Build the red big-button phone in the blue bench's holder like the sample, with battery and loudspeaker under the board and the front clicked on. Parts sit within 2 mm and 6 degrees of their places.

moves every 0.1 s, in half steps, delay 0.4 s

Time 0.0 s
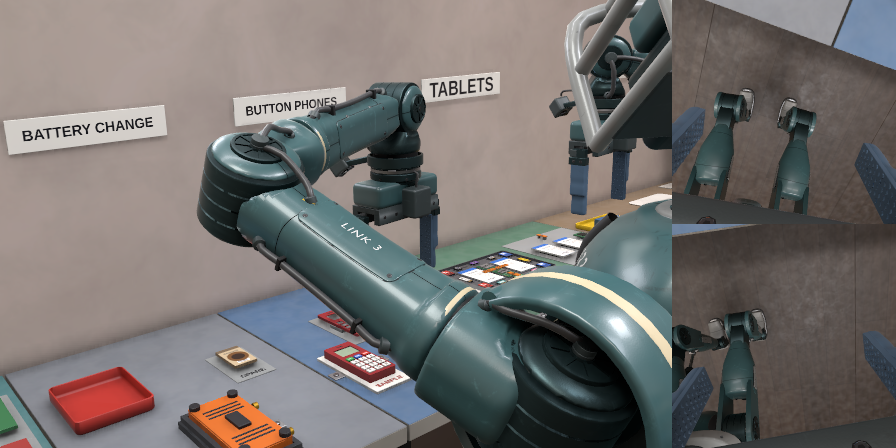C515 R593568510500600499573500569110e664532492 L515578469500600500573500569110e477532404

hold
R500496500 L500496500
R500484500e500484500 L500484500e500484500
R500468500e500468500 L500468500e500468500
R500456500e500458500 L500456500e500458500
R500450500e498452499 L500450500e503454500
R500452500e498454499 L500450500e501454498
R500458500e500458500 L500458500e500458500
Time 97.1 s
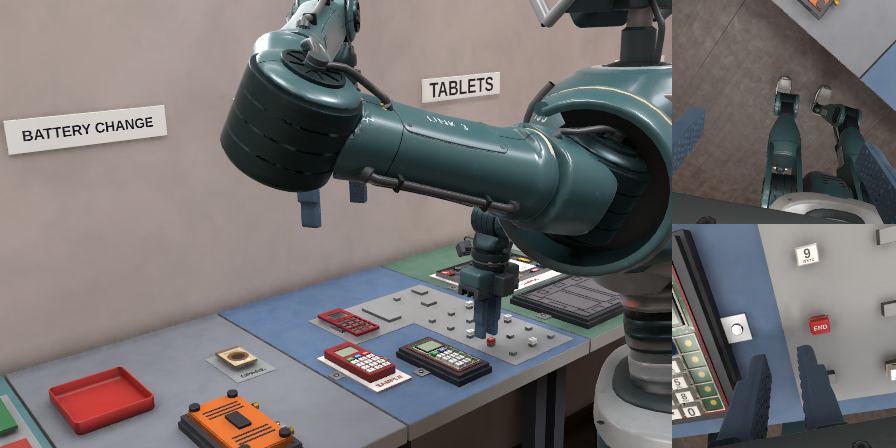C515 R563637553498600497579503561021e621548590 L495550450500600500545500589110e489514377

hold
R498502499
hold
hold
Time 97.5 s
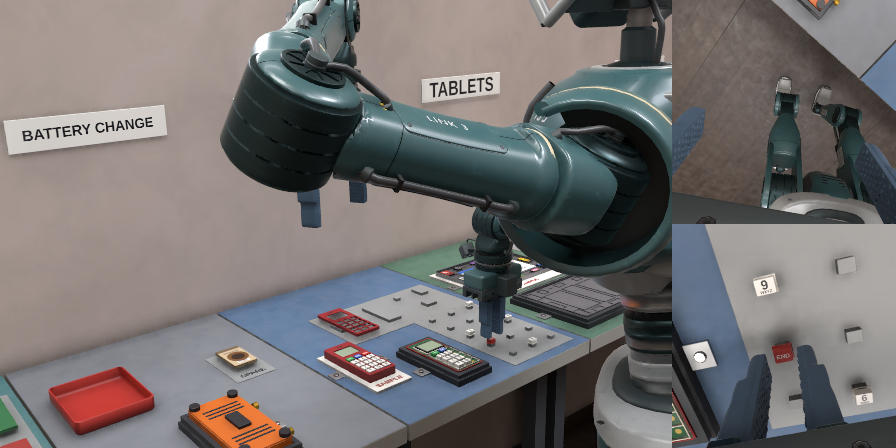C515 R565640557500600498579501561021e622548590 L495550450500600500545500590110e489514377

hold
R500506500
R500512500
R500512500
hold
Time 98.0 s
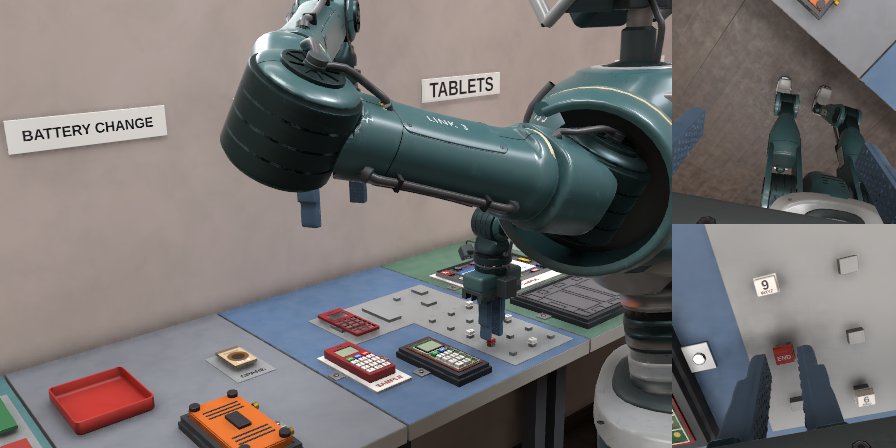C515 R565641557500600499579500561021e621548590 L495550450500600500545500590110e489514377

hold
R500500500500500500489
hold
hold
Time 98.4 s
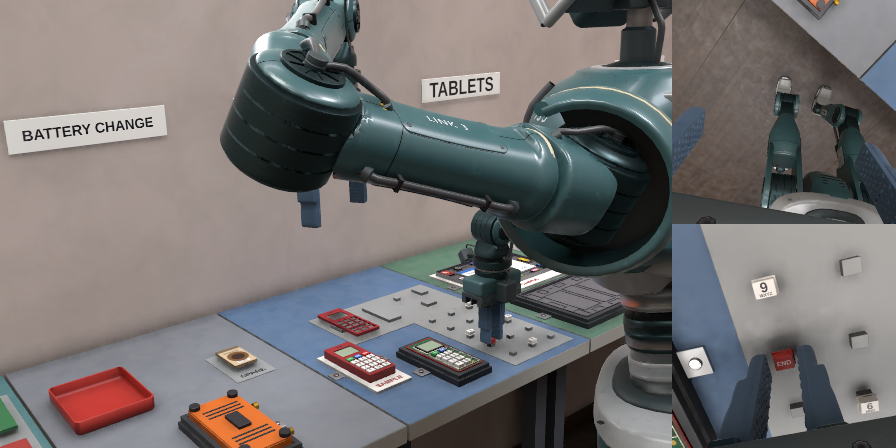C515 R565643557501600499579500561021e621549590 L495550450500600500545500589110e489514377

hold
R500498500
R500484500
R495472496499500502500
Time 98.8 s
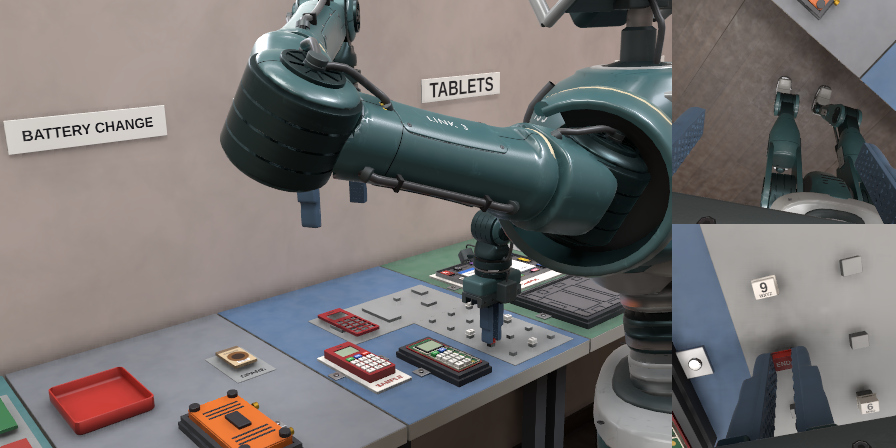C515 R565643557501600499579500561013e621549590 L495550450500600500545500589110e489514377

R471470481498500509500e490492502
R444474464497500513500e464502506
R429484454497500516500
R428496456497500516500
R438502462497500513500
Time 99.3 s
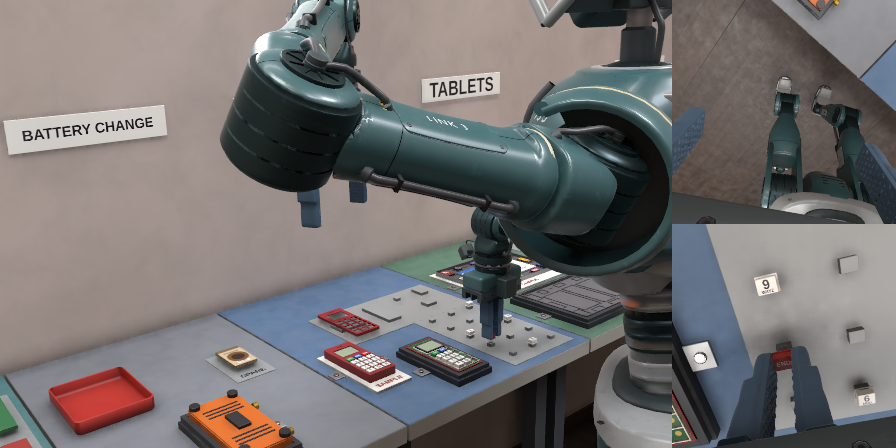C515 R564639556499600498579502561013e621548590 L495550450500600500545500589110e489514377

R453504469497500510500
R471508481
R485512493499500504500
R494508498
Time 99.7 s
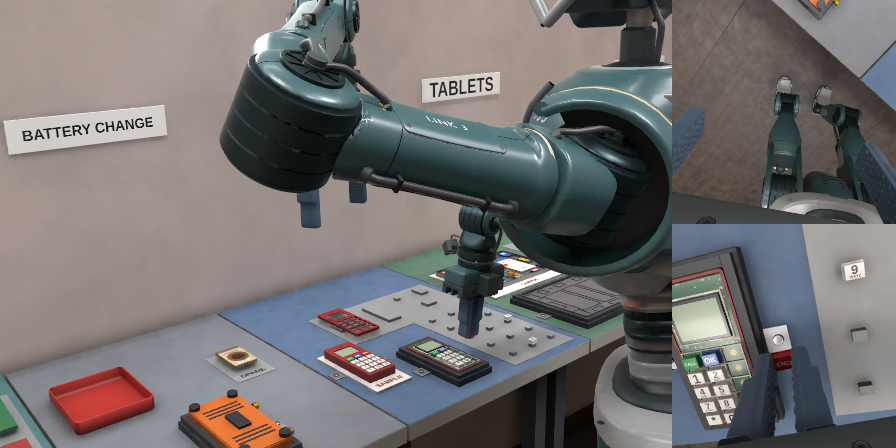C515 R549636547488599496578512561013e609552591 L495550450500600500545500590110e489514377

R498504499
hold
hold
hold
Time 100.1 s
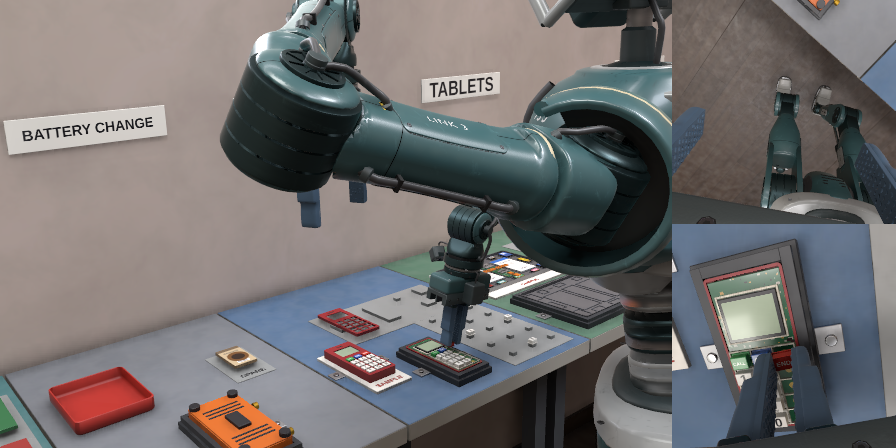C515 R543638543484599495578516561013e605554590 L495550450500600500545500589110e489514377

R502504501
R502506501
R503506500
R504502501
hold
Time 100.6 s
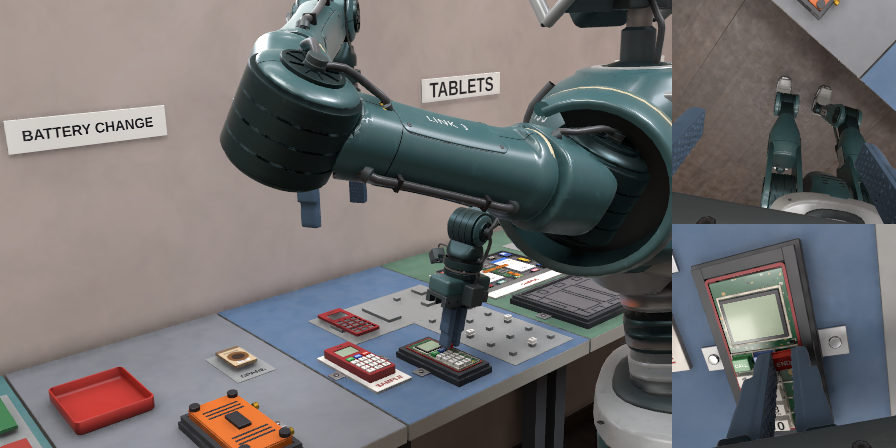C515 R543638543483598495578516561013e605554590 L495550450500600500545500589110e489514377

R503500500500502500510
R501502498500502500504
hold
R500500500
